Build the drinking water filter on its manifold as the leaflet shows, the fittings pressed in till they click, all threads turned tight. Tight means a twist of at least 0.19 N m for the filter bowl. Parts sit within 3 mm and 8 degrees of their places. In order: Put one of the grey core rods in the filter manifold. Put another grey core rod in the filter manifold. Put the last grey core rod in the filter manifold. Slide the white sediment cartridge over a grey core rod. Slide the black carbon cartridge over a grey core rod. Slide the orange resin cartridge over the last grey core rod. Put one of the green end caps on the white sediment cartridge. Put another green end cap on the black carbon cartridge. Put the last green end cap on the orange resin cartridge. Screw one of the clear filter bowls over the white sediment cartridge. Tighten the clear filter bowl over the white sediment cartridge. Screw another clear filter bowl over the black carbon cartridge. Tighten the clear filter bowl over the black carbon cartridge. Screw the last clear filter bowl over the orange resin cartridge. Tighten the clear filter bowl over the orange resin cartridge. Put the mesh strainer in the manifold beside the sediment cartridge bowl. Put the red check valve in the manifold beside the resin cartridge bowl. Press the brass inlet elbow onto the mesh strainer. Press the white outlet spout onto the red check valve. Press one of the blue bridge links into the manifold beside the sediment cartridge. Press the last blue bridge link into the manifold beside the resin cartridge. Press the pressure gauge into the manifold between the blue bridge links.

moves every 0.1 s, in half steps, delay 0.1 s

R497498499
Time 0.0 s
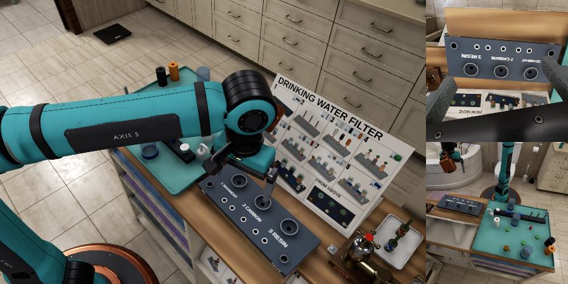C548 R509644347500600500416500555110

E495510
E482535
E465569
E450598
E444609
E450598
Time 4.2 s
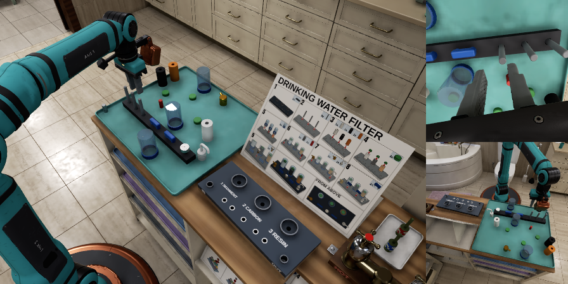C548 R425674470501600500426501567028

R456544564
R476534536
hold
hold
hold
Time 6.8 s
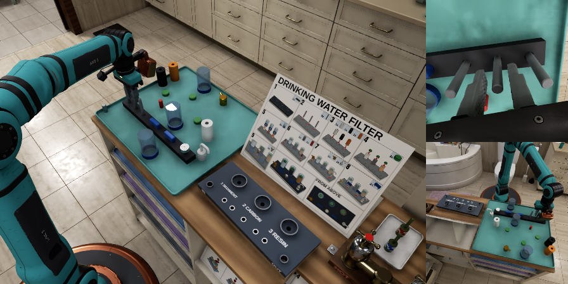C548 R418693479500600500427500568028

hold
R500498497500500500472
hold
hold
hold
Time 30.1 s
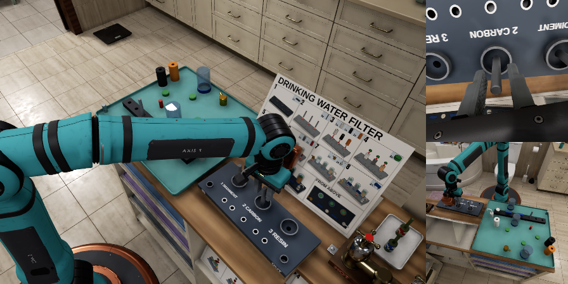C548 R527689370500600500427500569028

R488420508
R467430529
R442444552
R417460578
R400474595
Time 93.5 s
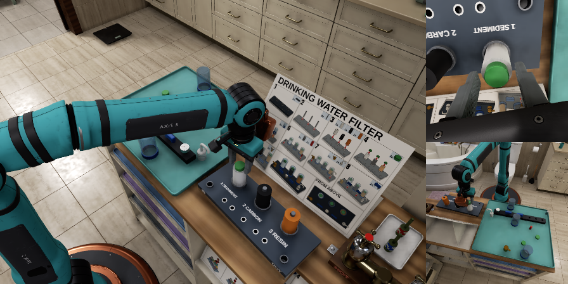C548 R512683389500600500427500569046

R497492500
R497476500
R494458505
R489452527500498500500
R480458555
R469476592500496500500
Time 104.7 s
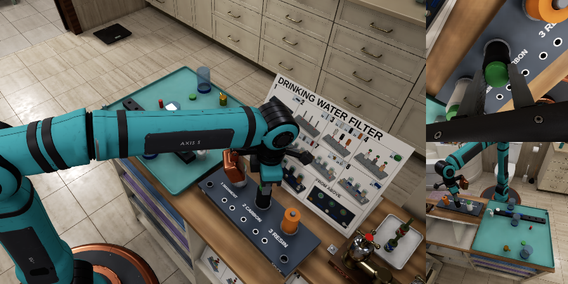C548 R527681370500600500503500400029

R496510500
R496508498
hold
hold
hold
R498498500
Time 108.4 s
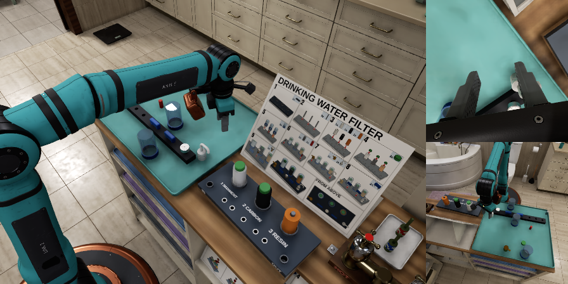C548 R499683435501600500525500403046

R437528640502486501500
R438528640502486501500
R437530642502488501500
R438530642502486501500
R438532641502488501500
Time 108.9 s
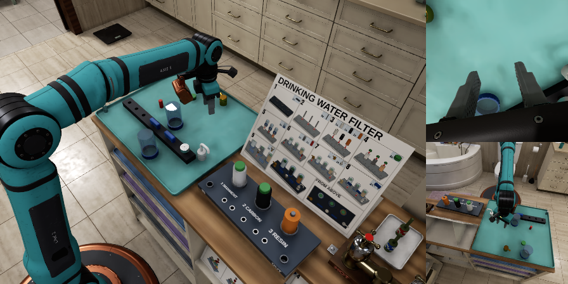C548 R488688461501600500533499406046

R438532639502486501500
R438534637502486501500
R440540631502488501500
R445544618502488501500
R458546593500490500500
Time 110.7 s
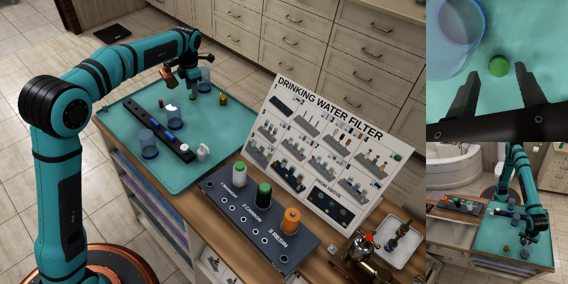C548 R471702500500600500545500411046

R499500497
R499512497
R500526496
R500534496
R500534496
R500522496
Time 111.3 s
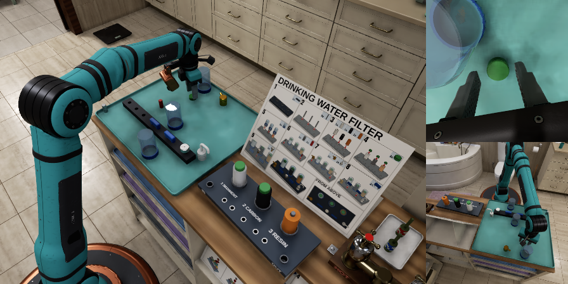C548 R471705500500600500545500411046

R499512497
hold
hold
hold
hold
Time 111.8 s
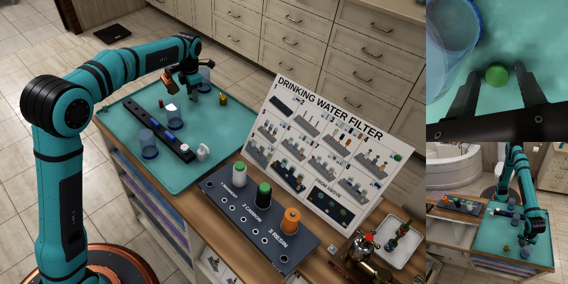C548 R471709499500600500545500411046

R499496497500500500460
R499496497500500500460
R499496497500500500460
R499498497500500500471
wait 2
R501484498
R503462495500502500500
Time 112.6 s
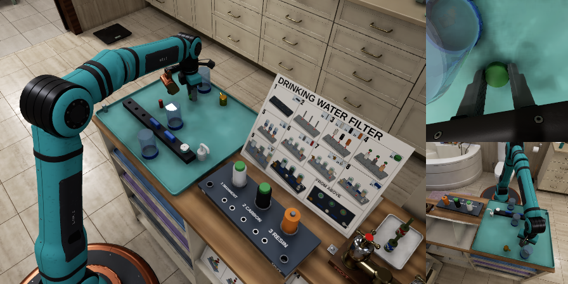C548 R471709499500600500545500411029

R512438477500504500500
R523424449500508500500
R538422418500512500500
R551430391500514500500
R559442373500516500500
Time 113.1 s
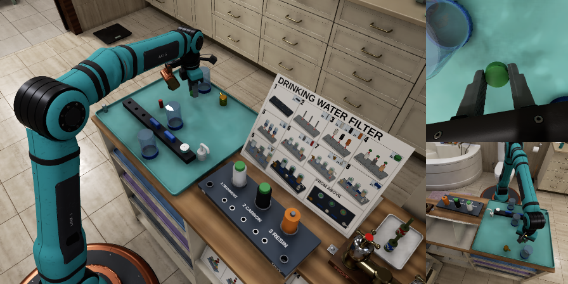C548 R474699494500600500542500409029

R564454365500516500500
R566462358500516500500
R567466359498516499500
R566468356498516499500
R567468356498516499500
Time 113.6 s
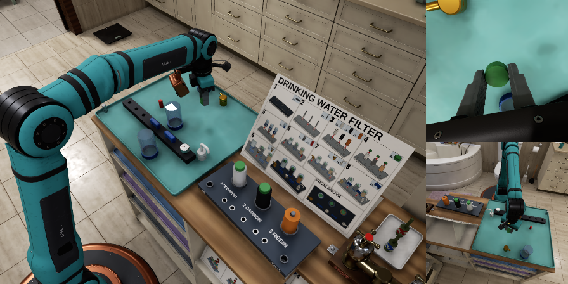C548 R486691470500600501533501406029

R568468356498516499500
R567468355498516499500
R567468357498516499500
R568468357499516498500
R567468356499516498500
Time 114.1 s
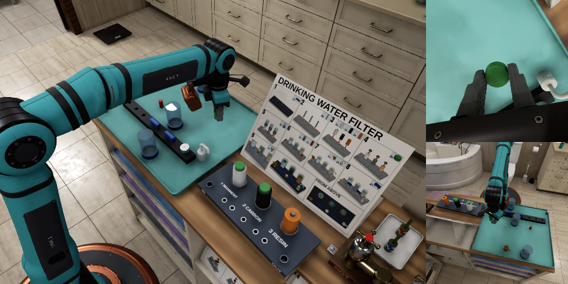C548 R498685444499600500523500403029

R566470357498516498500
R567470356500516500500
R566470357500516500500
R568468357498516500500
R568468356498516500500
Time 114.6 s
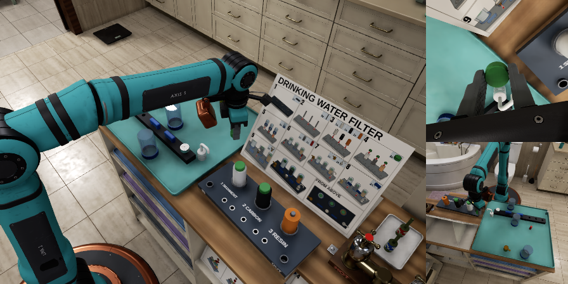C548 R511680417500600501513501401029

R566468356498516498500
R567468356498516500500
R566468356498516498500
R567468357498516500500
R566470358498516498500
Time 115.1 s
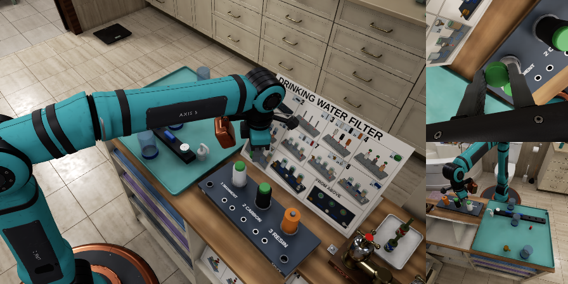C548 R524674391500600501503501400029

R567472357498516500500
R567478357498516498500
R568486358498516500500
R560504373498516500500
R549522394498514500500
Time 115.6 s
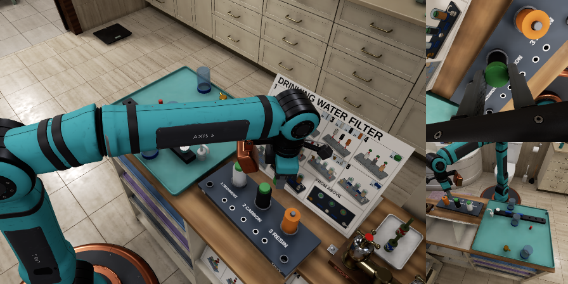C548 R537670365500600501493501400029

R533540425
R519548456500506498500
R509544479500504498500
R503530492
hold
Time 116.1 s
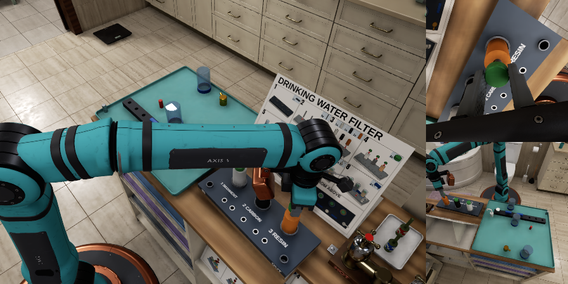C548 R543676350500600500486500401029

R498504498
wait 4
R496496501
hold
hold
R496498501
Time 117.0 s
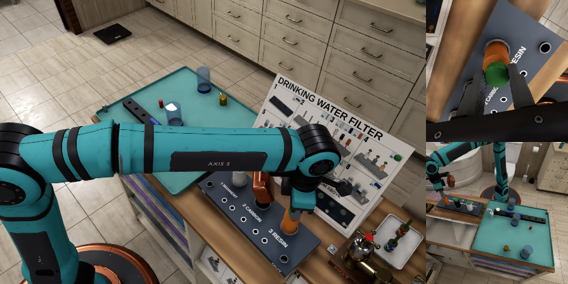C548 R544679350500600500486500401029

R496500501
R496502501
R496506501
R498508500
R498510500
R498510500
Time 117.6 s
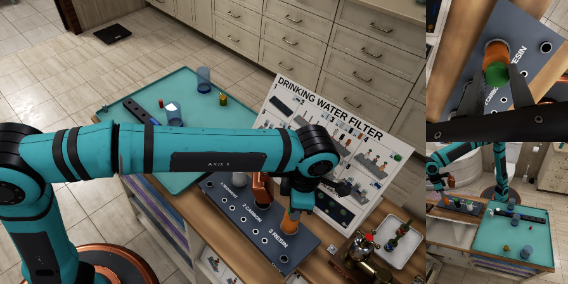C548 R543680350500600500486500401029

R498510498
R498510498
R498510498
hold
R496504501
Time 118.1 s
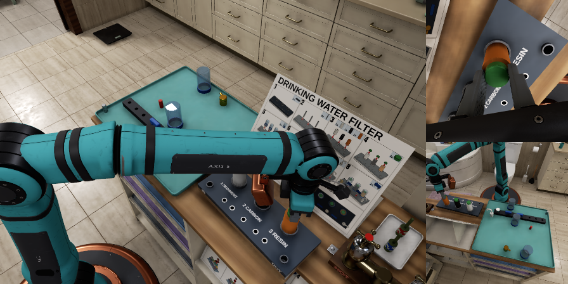C548 R543682350500600500486500401029

hold
hold
R498498500
hold
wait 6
R498496500500500500540
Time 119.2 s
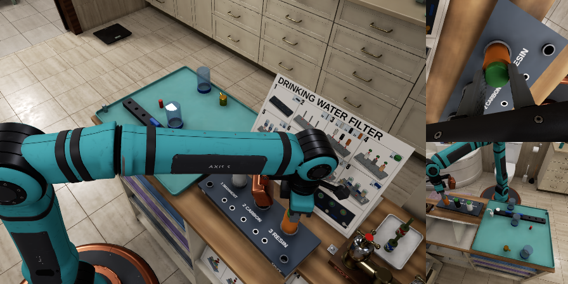C548 R543682350500600500486500401029

R498496500500500500540
R498496498500500500534
hold
hold
R496484501
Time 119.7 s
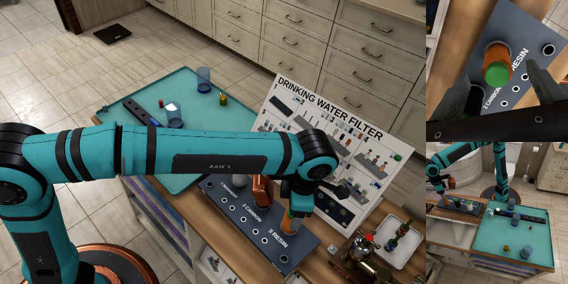C548 R544682350500600500486500401073

R494466501
R484452514
R469448535500498500500
R447454564500496500500
R426466591
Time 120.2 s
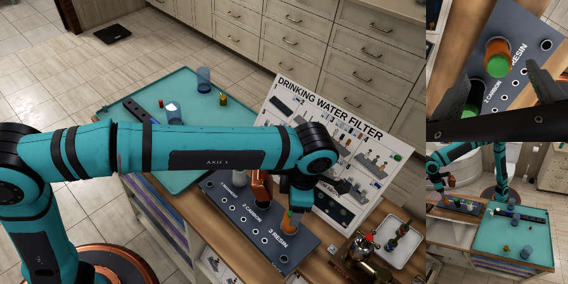C548 R542677352500600500486500401073

R410478611500494500500
R403488622500494500500
R399496626500494500500
R398498627502494500500
R395500628502494500500
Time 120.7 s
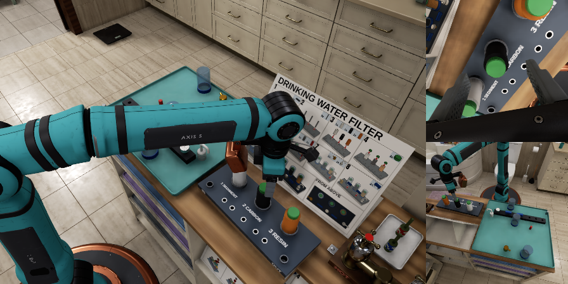C548 R527673371500600499489499401073

R397500627502494500500
R396502629502494500500
R397502628502494500500
R396502629502494502500
R397502628502494502500
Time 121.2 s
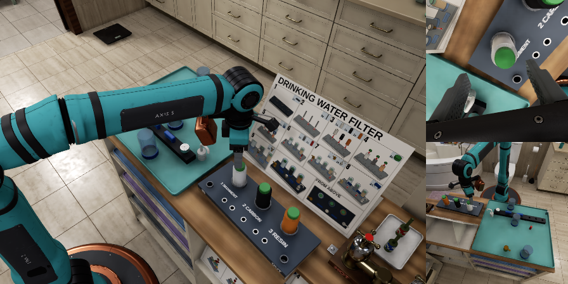C548 R509674395501600500493500400073

R396500627502494502500
R398502628500494500500
R397502628500494500500
R398502629502494500500
R397502628502494502500
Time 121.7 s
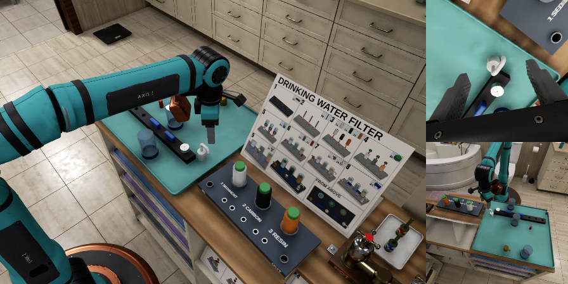C548 R490674419501600499496499400073

R398502629502494502500
R397504629502494502500
R398506630502494500500
R399510625502494500500
R404518620502494500500
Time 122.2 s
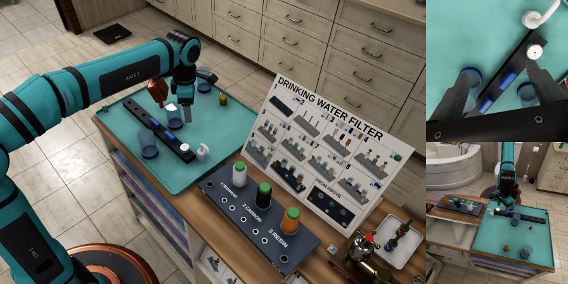C548 R472675442500600499500499400073

R420526602
R439532575502496502500
R461528547
hold
R492508510
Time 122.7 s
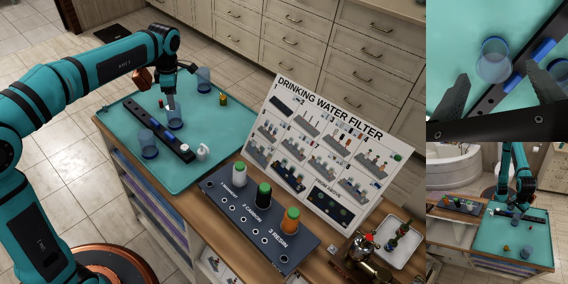C548 R457680460501600500503500400073

R496502502
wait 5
R500498498
hold
hold
R500516496
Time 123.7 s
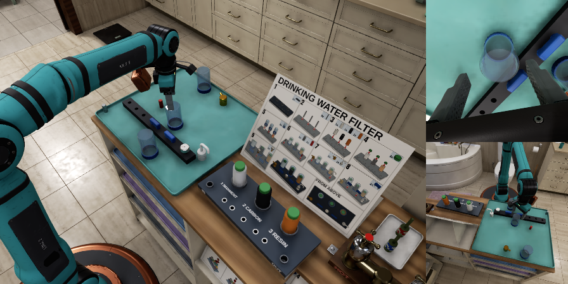C548 R456681462500600500503500400073

R500534494
R500554494
R502564494
R502560496
R500552496
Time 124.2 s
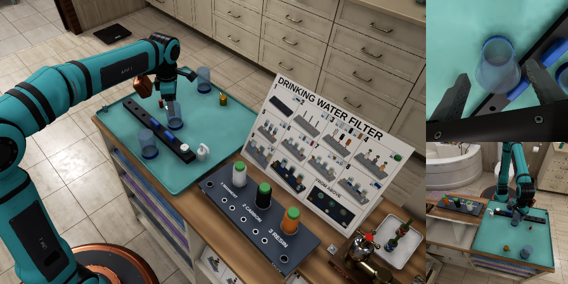C548 R457689461500600500503500400073

R500534496
hold
hold
hold
hold
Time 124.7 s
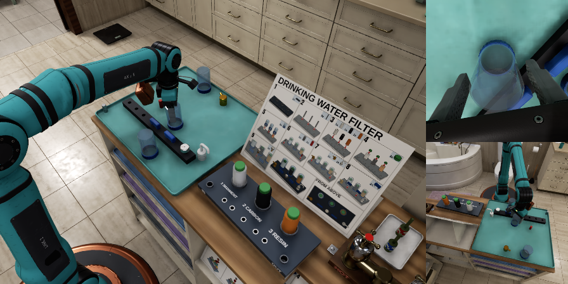C548 R457695461500600500503500400073

R500498498500500500460
R498498498500500500460
R498496498500500500460
R498496498500500500490
R500492498500500500490
R502470496500498500490
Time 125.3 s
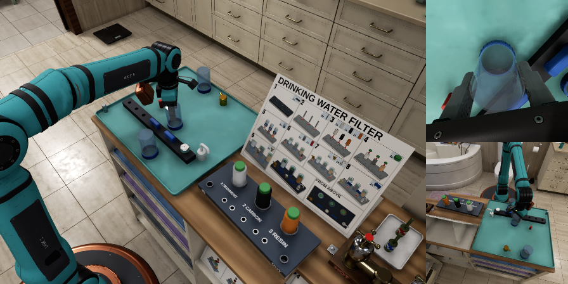C548 R457695461500600500503500400055

R506442492
R517414474
R532400455500498500500
R551402430
R567410411500496500500
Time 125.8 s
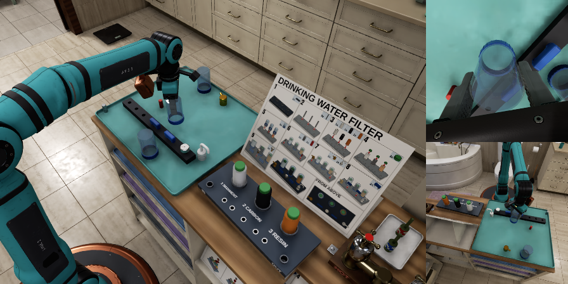C548 R460683457500600500504500400055

R581426395
R587438386498496498500
R588450378498496498500
R591456377498496498500
R592460376
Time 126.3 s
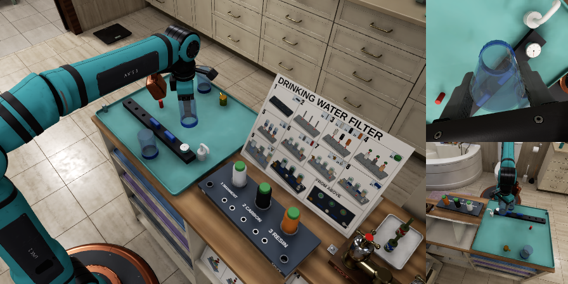C548 R475671438500600501507501400055

R593460376498496498500
R591460376
R592462377498496500500
R593462377
R593464378498496500500
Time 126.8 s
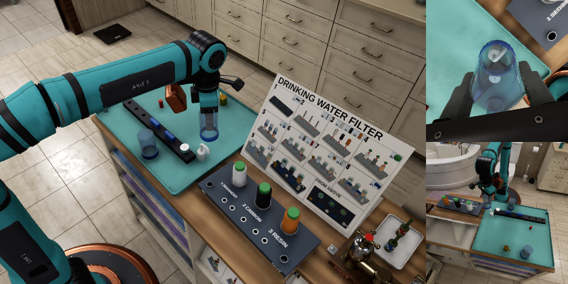C548 R492664416500600500509501400055

R592468378
R588476382498496498500
R577490395
R561504416
R538522444
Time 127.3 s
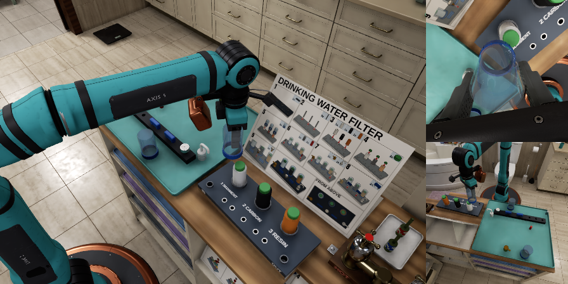C548 R508659394500600500511500401055

R520532468
R508530487500498500500
hold
hold
hold
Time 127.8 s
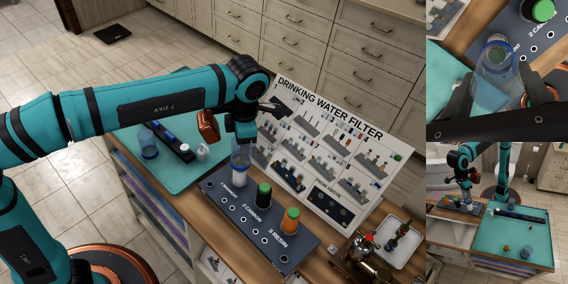C548 R512664389500600500512500401055

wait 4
R496496500
R494496501
hold
hold
hold
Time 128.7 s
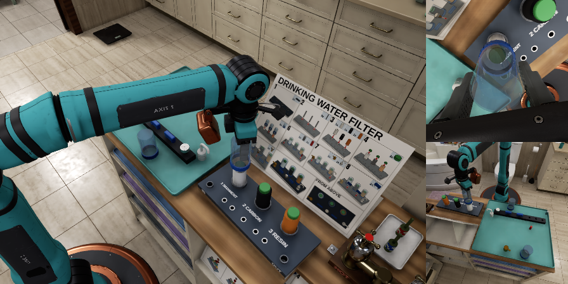C548 R512664389500600500512500401055

hold
R498500498
R498506498
R498522498
R498542500
R498564500
R498576500
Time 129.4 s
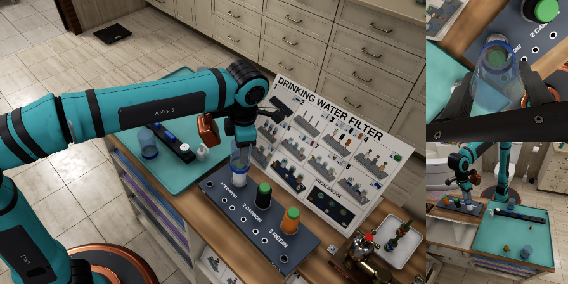C548 R512668389500600500512500401055

R498578500
R498570500
R498554500
R496538500
hold
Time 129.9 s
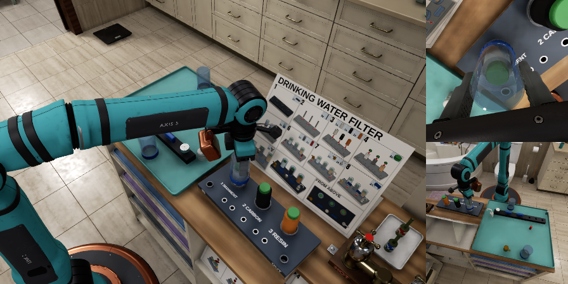C548 R512681389500600500512500401055

R496508500
R498502500
hold
hold
hold
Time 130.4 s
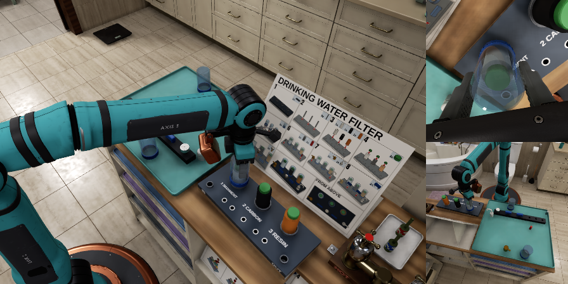C548 R512684389500600500512500401055

R498498498
R498500498
R498504498
R498508500
R498510500
R498510500
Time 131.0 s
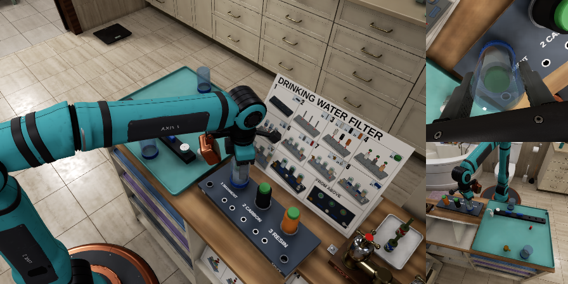C548 R512685389500600500512500401055

hold
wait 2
R498504500500546500500
R498506500500590500500
R498506498500632500500
R498506498500650500500
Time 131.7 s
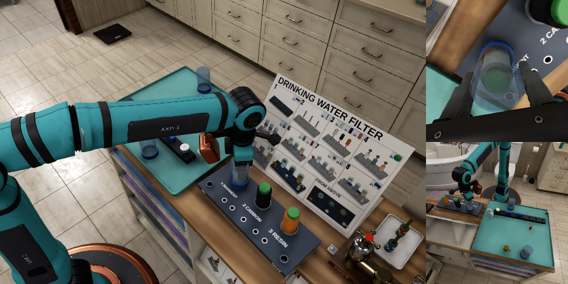C548 R512685389500600500497500400055

R498506498500656500500
R497506499500658500500
R497506499500658500500
R497506500500660500500
R497506501500660500500
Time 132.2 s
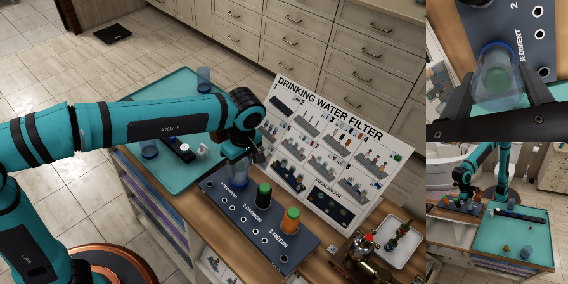C548 R512685389500600500416500446055

R498506499500660500500
R498506500500658500500
R498506500500658500500
R498506500500658500500
R498506501500660500500
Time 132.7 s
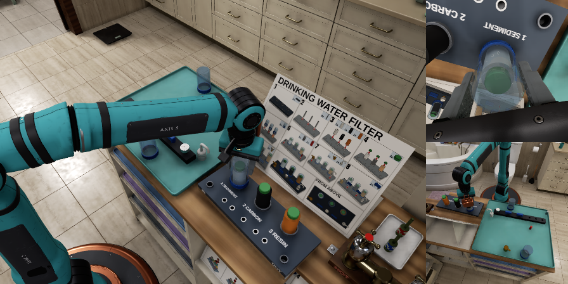C548 R512685389500600500410500543055

R498506501500660500500
R499506502500660500500
R499506502500660500500
R497506501500658500500
R498506502500658500500
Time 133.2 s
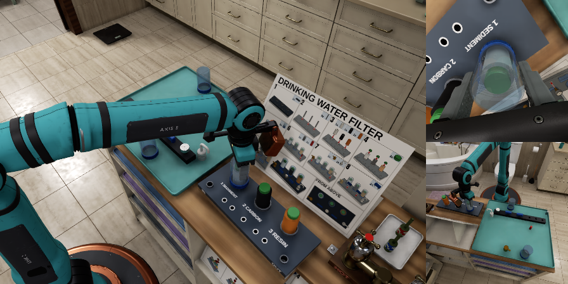C548 R512685389500600500490500599055

R498506500500658500500
R500506500500660500500
R500506500500660500500
R500506500500660500500
R500506500500660500500
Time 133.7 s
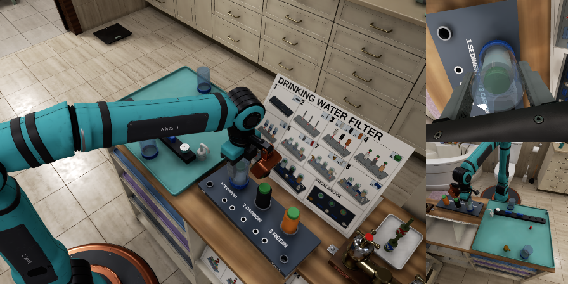C548 R512686389500600500579500561055

R500506500500660500500
R500506500500652500500
R500506500500614500500
hold
hold
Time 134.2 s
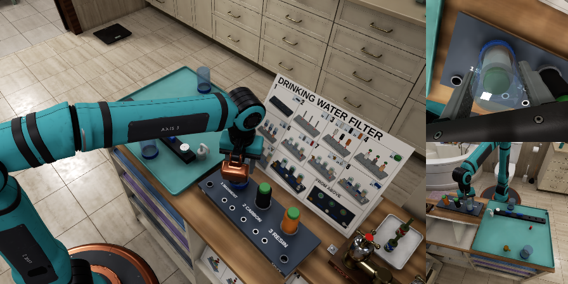C548 R512686389500600500595500469055

hold
hold
hold
R497498499500500500500
hold
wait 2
